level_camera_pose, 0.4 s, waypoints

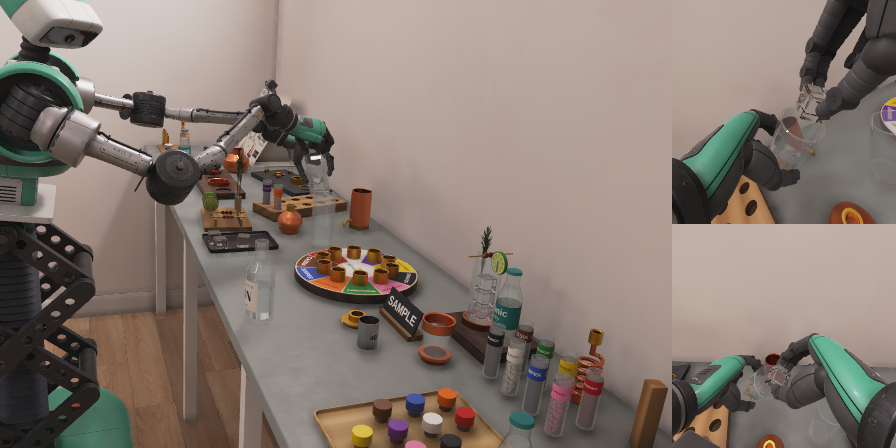R -33 325 1684, 13 79 60, 98 -21 7, 25, tips 15 26 124, 23 67 126, 6 66 126, -10 42 56, -22 41 51. L -23 414 1753, 38 89 -25, -91 32 -25, 53, tips 15 -13 124, 23 -81 125, 6 -81 126, -10 -43 56, -22 -42 51. Base. Camera 568, 2 30 95, 100 -7 0
R492581671513579560598479507025t500500500i500500500m500500500r500500500l500500500 L494603688538589475409532475053t500500500i500500500m500500500r500500500l500500500 B500500500

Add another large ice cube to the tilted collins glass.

R492584673513579560597479507011t501514497i499494498m500491497 L494603688538589475409532475038t502468493i500515498m500515497r500500501
